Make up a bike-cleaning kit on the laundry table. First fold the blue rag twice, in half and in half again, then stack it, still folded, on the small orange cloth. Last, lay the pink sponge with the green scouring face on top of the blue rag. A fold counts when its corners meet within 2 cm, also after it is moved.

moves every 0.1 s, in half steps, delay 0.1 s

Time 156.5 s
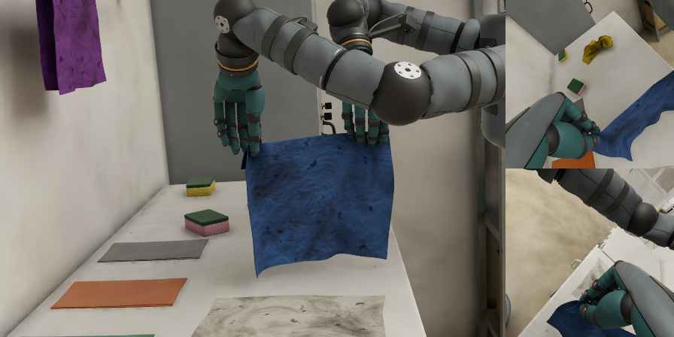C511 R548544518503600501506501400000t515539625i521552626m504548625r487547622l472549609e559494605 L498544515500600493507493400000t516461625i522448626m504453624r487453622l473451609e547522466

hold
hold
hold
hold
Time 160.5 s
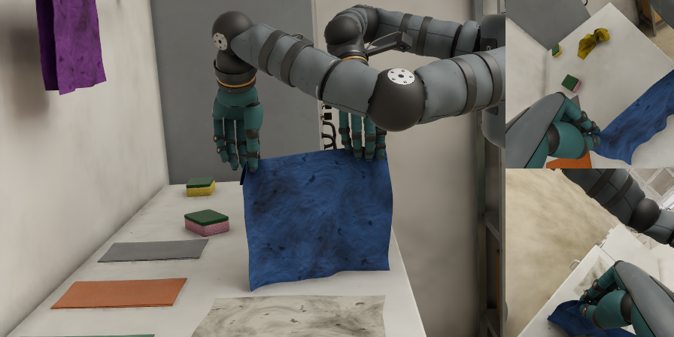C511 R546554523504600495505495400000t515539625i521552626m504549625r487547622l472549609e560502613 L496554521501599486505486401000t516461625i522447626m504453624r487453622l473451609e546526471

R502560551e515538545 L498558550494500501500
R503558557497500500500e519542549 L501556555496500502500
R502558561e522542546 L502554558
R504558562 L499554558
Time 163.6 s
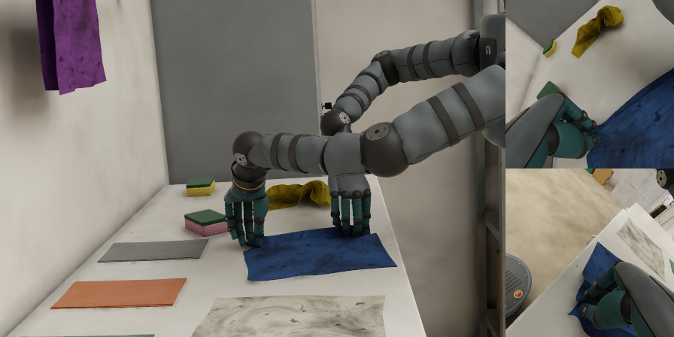C511 R546597565503600499505499400000t515540624i521552626m503549625r487547622l472549609e578525638 L495597562497600500513501401000t517460625i523447626m505452624r487453622l473451609e548545496

R502506510t500496500i500506500m501510500r500510500l500510500 L502502507t498503499i498494500m499490501r500489500l499490500
R502506510t500499500i500501499m500504500r500506500l500505500 L502502507t498500500i498501499m499494502r500495500l500495500
R502506510t500492500i500507498m500509500r500508500l500507500 L502502507t498507500i499496498m500488502r500492500l500493500
R501506508t500496500i500503498m500503500r500503500l500503500 L502502507t498504500i500498498m500495501r500498500l501498500
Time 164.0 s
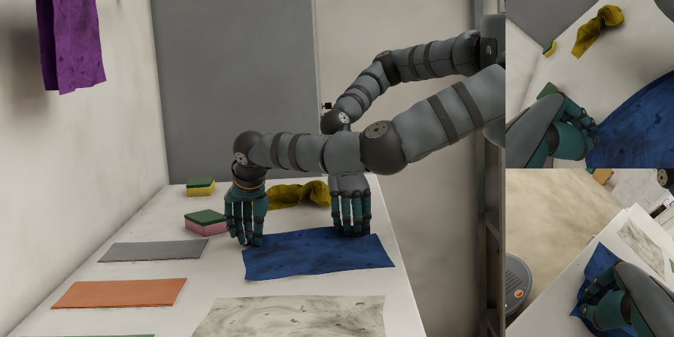C511 R546597566503600499506499400001t515539624i521555626m504555625r487555622l472557609e579525638 L495597564497600500513501401001t515461625i521445626m504445625r487445622l472443609e547545498

R501504508t500489500i500509498m500508500r500507500l500508500 L503500505t499510499i500491498m500493500r500493500l500493500
R501504508r500503500l500504500 L505498507t500504499i500494499m500499500r500498500l500497500
R501504508t500484501i500508501m500511501r500508500l500509500 L504498508t500509500i500493501m500494500r500493500l500493500
R501504508t500486501i500503502m500510501l500505500 L502498507t501504500i500497501m500494500r500496500
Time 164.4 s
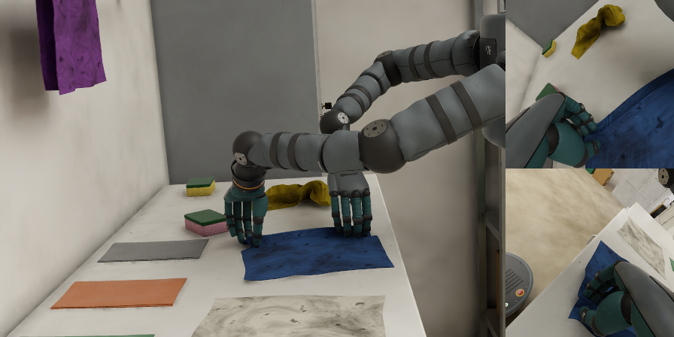C511 R546597568503600499506499400015t515533623i521564624m504562624r487561622l472563609e580525639 L495597565497600500513500401014t514468624i521438624m504440625r487439622l472438609e547545499

R501504508t500482500i500507501m500515500r500510500l500510500 L502498504t500508500i500493501m500490500r500491500l500490500
R501504508t500487500i500503500m500510500r500505500l500505500 L503498505t500502500i500497501m500496500r500496500l500496500
R501504508t500485500i500509500m500514500r500509500l500509500 L503498505t500506500i500491500m500494500r500492500l500492500
R501504508t500489500i500508500 L503500505t500502500i500494500m500498500r500497500l500497500
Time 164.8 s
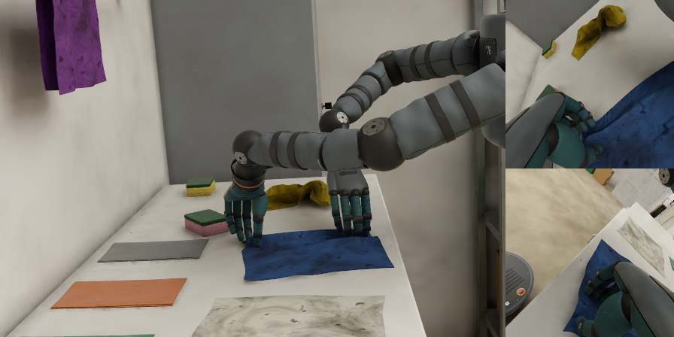C511 R546597570503600499506499400041t515517623i521570625m504575624r487570622l472572609e581525640 L495597567497600500513500401027t515474624i521433625m504431625r487432622l472430609e547544501

R502504507t500487499i500512500m500513500r500509500l501508500 L503500505t500508500i500488500m500493500r500492500l500492500
R502502507i500512500l501506500 L502498504t500503500i501493500m500498500r500498500l500498500
R501500506t500489500i500512500m500509500r500506500l500505500 L502496504t500507500i501489500m500493500r500493500l500493500
R500496503t500506501i500496500m500499500r500499500l500499500 L503492503t500508500i500489500m500492500r500493500l501494500
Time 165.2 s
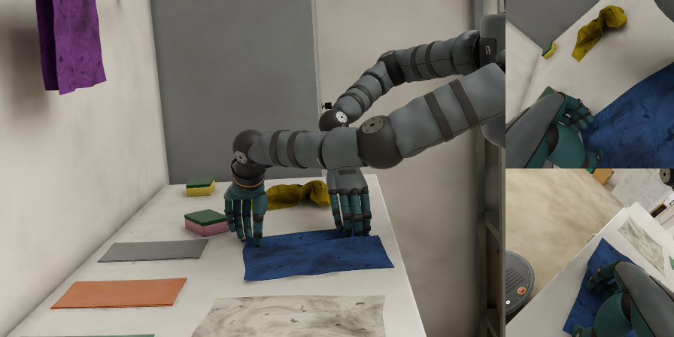C511 R546597572503600499505499400065t515505623i521583625m504587624r487579622l473581609e582525641 L495597569497600500513500401040t515480624i521422625m504426625r487426622l472424609e547544503

R502482501t501526499i500483499m500491500r500495500l500495500 L504480501i500495500m500493500
R503466497t500502501i500498500m500498501r501500500l500501500 L505466497t500503500i500503500m500498500r500498500l500498500
R503450497t500500501i500503501m500496501l500503500e500474503 L511450486i500505500m501500500r500499500l500499500
R503442497t499494501i500507501m500498501r500504500 L516442480m500501500
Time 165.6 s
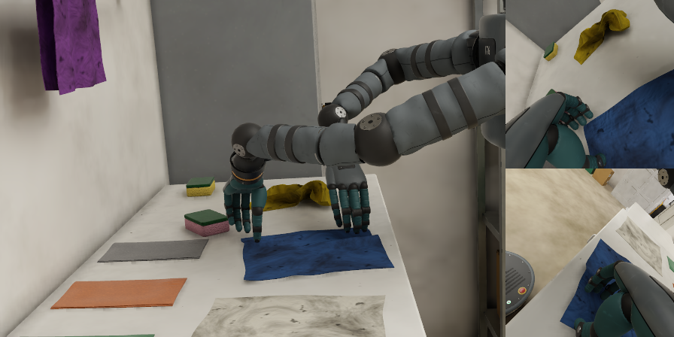C511 R546594572503600499505499400044t516519623i521573625m504582624r487577622l473579609e582524641 L495593569497600500513500401054t514487624i521416625m504419625r487419622l473418609e547542502

R501462498t500501500 L514460486
R501488498 L507486495
hold
R501500498
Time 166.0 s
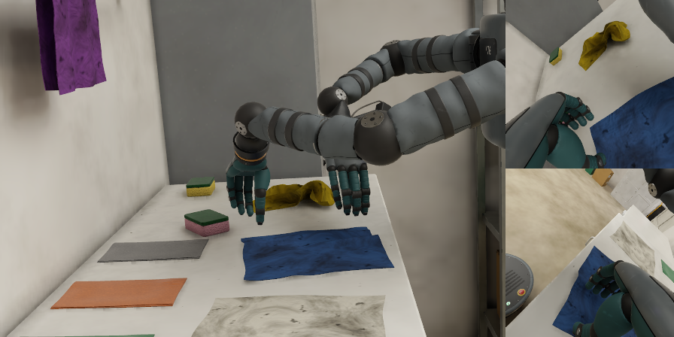C511 R546586572503600499505499400053t515513624i521580626m504581625r487581622l472583609e583520642 L497585567497600500513500401051t514486624i521419625m504420625r487419622l473417609e546541497

R501498498500502500500t500503500i500497500m500497500r500497500l500497500 L506498492500498500500t501497500i500503500m500503500r500503500l500502500
R494494498500516500500t500505500m500498500 L520494470501484498500t501495500m500501500l500503500
R484490497500532500500t501518498i500491499m500495499 L531492446501470498500t501483498i499509499m500505499e512518415
R481488498500540500500t500503500i500497500m500499500 L540492432501462498500t500498500i500501500m500501500e517514403
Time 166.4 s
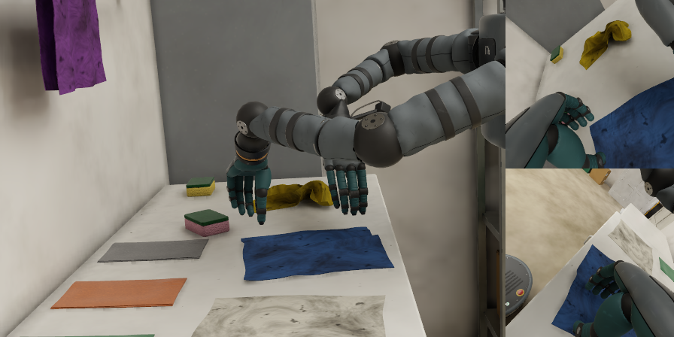C511 R545585573503600499500499400048t515515624i521578626m504579625r487579622l472581609e584520643 L498585565498600500518500402047t515484624i521421625m504422625r487421622l473419609e546543492

R477488500500546500500t500497500i500501500 L545492428503456497500t500503500
R475490503500550500500 L545492431503452497500t500508501
R475492503500552500500e500480497 L542494436503452497500i500499500
R476496501500552500500 L536496439501452496500
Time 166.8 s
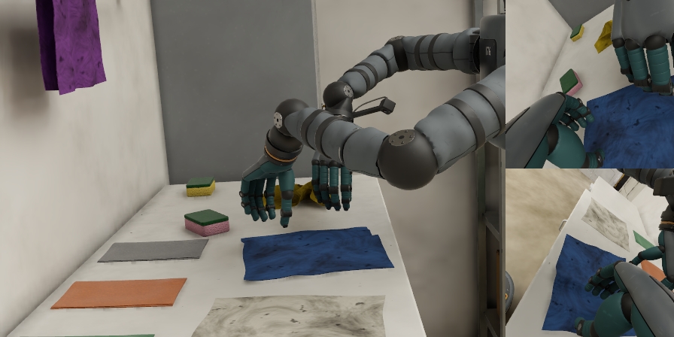C511 R539583573503600498462499408045t515517624i521577626m504577625r487578622l472580609e587516644 L508583547498600501553502415044t515482624i521423625m504423625r487422622l473420609e554546467

R474496500500550500500 L533496444501452496500
R474498500500552497500 L532498451503452497500
R476502501498552499500 L529502454503452497500
R476504501500552500500 L527504457503452497500
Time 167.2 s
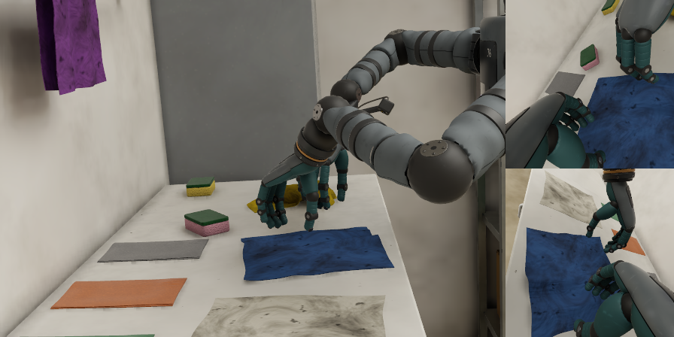C511 R532582573503600497429499429046t515516624i521577626m504577625r487578622l472580609e585514644 L515582536500600502580502440045t515483624i521423625m504423625r487422622l473420609e560548458

R475504503500552500500 L524506461503452497500
R473504501499552502500 L523508462501452498500
R473508501499552502500 L522508466501452498500
R475510503499552502500 L518510471503452500500
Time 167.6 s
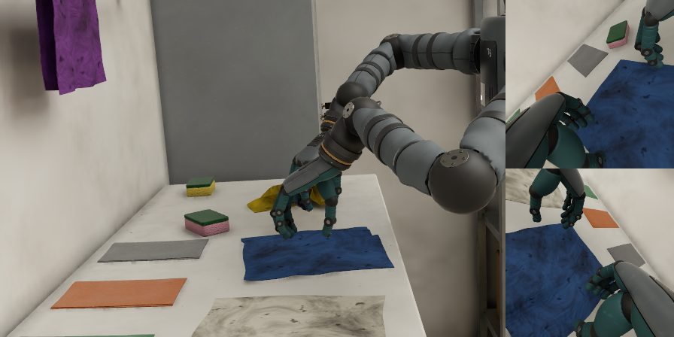C511 R526584574501600496408499462046t515516624i521577626m504577625r487578622l472580609e581518641 L520584527500600504596501473045t515483624i521423625m504423625r487422622l473420609e564551455

R475512503500552500500 L516512477503452500500
R480510499498542499500 L514510483503462500500
R490504500499522502500 L508506491501480498500
hold
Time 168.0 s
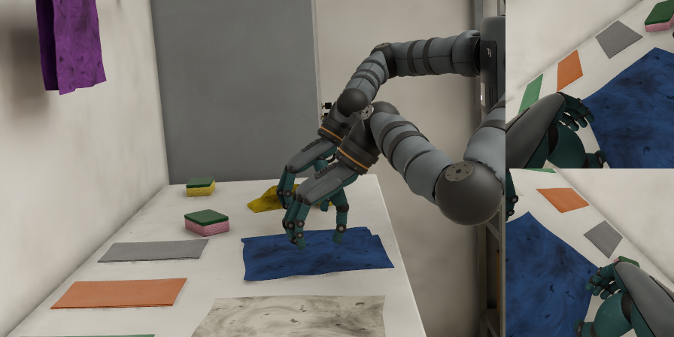C511 R521586574499600495400499492046t515516624i521577626m504577625r487578622l472580609e576521637 L522586522498600506600502503045t515483624i521423625m504423625r487422622l473420609e566555456

hold
hold
hold
R502530507500500497500 L501526508499502502500
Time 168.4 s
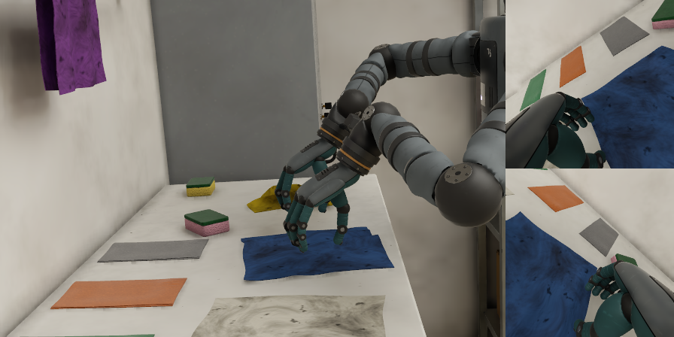C511 R521586574498600495400498495046t515516624i521577626m504577625r487578622l472580609e576521637 L522586522499600506600501505045t515483624i521423625m504423625r487422622l473420609e565555457

R500556513e500522497 L500552513
R500552510e498520496 L501552508
R503534503e497514495 L503534503
R504518498 L503516500
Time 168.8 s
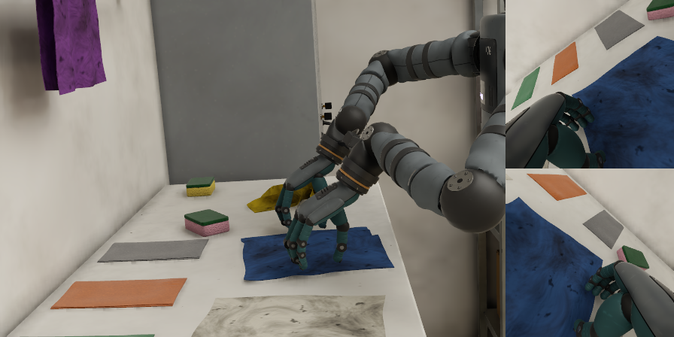C511 R521596576500600495400500495046t515516624i521577626m504577625r487578622l472580609e576525636 L522596524498600505600501504045t515483624i521423625m504423625r487422622l473420609e568558458

hold
R503500500 L503500500
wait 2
R503502500 L503502500
R503504500 L502504501
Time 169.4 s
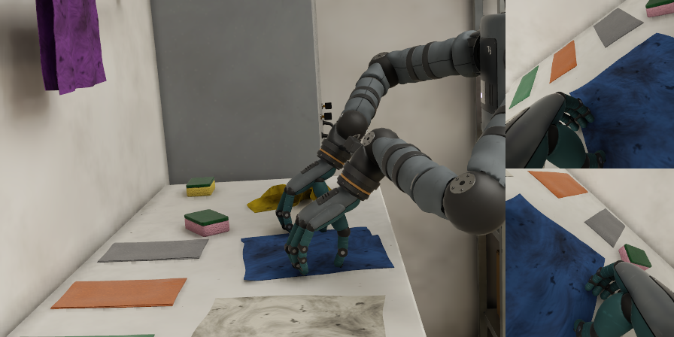C511 R521597576500600495400499495046t515516624i521577626m504577625r487578622l472580609e576526636 L522597524498600505600502504045t515483624i521423625m504423625r487422622l473420609e568558458

R503506500 L500506500
L501508498498500499500
R503508500
L503508500m500499500
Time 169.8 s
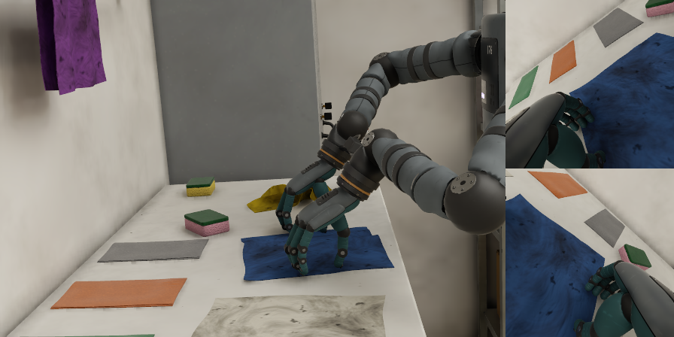C511 R521597576499600495400499495046t515516624i521577626m504577625r487578622l472580609e576526636 L522597524499600505600501504045t515484624i521423625m504423625r487422622l473420609e568558458

R503508500
hold
Lt500501501
Rt500501501
Ri500498500r500499500l500499500 Lt500500501m500500501r500502500l500501500
Rt500505501i500495500m500496501r500495500l500495500 Lt501495500i500504500m500504500r500506500l500505500
Rt500505500i500495500 Lm500505500
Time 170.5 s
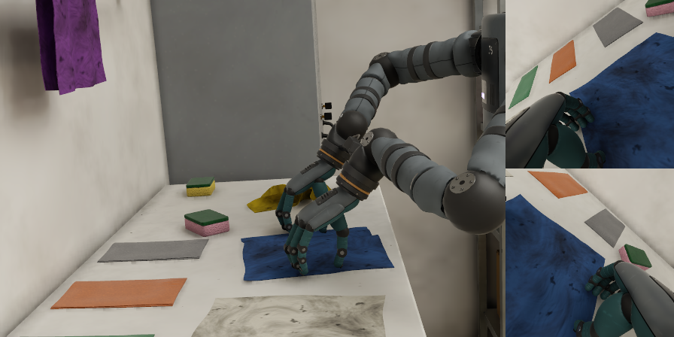C511 R521597576500600495400499495045t515516625i521576626m504576625r487577622l472579609e576526636 L522597524499600505600501504045t514483625i521423625m504423625r487424622l473421609e568558459

Rt500506500i500494500m500495500r500494500l500495500 Lm500505500r500506500l500505500
Rt500506499i500494500m500495500r500494500l500495500 Lt500495500i500504500m500505500r500506500l500505500
R502508501t500506500i500494500m500495500r500494500l500495500 L501506498i500504500m500505500r500506500l500505500
R502506501t500506500i500494500m500495500r500494500l500495500 Lt500495500m500505500r500506500l500505500
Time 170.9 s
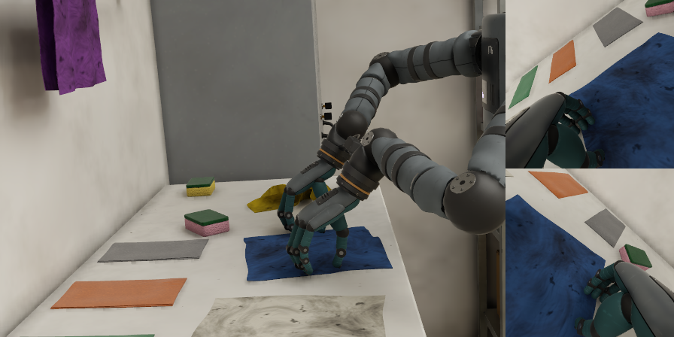C511 R521597576500600495400500495033t515521625i521568626m504570625r487569622l472572609e576526636 L522597524499600505600501504035t514480625i521429625m504430625r487432622l473428609e568558459

Rt500505500i500494500m500496501r500494500l500495500 L503508497t501495500i500504500m500505500r500506500l500505500
Rt500506500i500494500m500496501r500494500l500495500 L503508497t501494500i500504500m500505500r500506500l500505500
R504508501t500507499i500494499m500495500r500494500l500495500 Lm500505500r500506500l500505500
R504508501t500507500i500493500m500495500r500494500l500495500 Lt500494500i500504500m500505500r500506500l500505500
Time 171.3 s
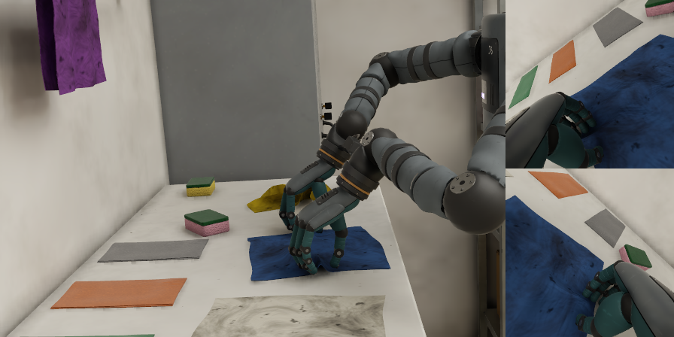C511 R521597576499600495400499495022t515525625i521562626m504564625r487562622l472566609e576526636 L522597524499600505600501504026t515475625i521433625m504436625r487439622l472434609e568558458

Rt500507500i500494500m500495500r500494500l500495500 Lt500494500i500504500m500505500r500506500l500505500
Ri500495500m500495500r500494500l500495500 Lt500494500m500505500r500506499l500505500
Rt500506499i500493499m500495500r500494500l500494500 L501506498t500494500i500504500m500505500r500506499l500505500
Rt500507499m500495500r500494500l501494500 Lt500494500i500504500m500505500r500506500l500505500
